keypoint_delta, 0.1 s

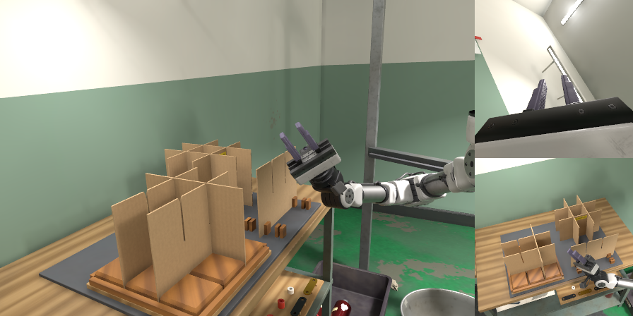R 114 157 758, -55 -78 -29, 83 -54 -11, 30. Base. Camera 458, -1 26 96, 100 4 0

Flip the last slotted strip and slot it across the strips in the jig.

R513481549502511475503515465 B500500500
